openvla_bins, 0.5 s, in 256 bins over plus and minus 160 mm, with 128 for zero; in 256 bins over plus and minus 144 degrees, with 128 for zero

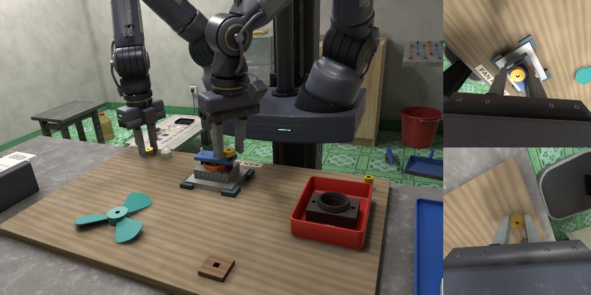R -191 3 922, 9 91 40, 72 -33 61, 25. L 16 3 720, 2 90 43, -89 21 -41, 36. Base. Camera 386, -9 -91 -40

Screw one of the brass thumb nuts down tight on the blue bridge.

128 128 128 128 128 128 30 129 120 123 127 77 104 82 128 128 128
